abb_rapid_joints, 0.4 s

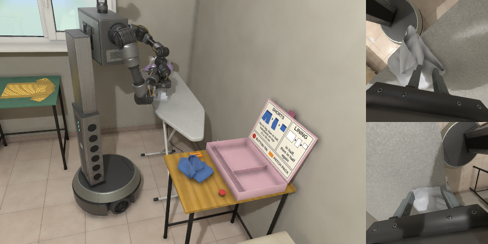R joints 11 11 -39 112 56 -115 -84, 411 -150 157, 6 16 -98, -95 32 0, 66. L joints 73 -3 -108 71 -68 -6 94, 472 -3 138, -7 -3 -100, 94 34 -8, 28. Torso joints 945. Base. Camera -595 -1642 1049, 54 65 -53, 80 -59 9
T_ROB_R: MoveAbsJ [10.8,11.0,-38.7,111.9,55.9,-115.2,-84.1], vmax, fine, tool0;
T_ROB_R: g_MoveTo 65.9;
T_ROB_L: MoveAbsJ [73.3,-3.1,-108.3,70.6,-67.8,-5.6,94.1], vmax, fine, tool0;
T_ROB_L: g_MoveTo 27.7;
Set_torso [944.9];
Set_base [0.0,0.0,0.0];

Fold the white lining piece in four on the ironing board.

T_ROB_L: MoveAbsJ [70.7,-4.2,-109.9,66.0,-65.5,-5.8,91.0], vmax, fine, tool0;
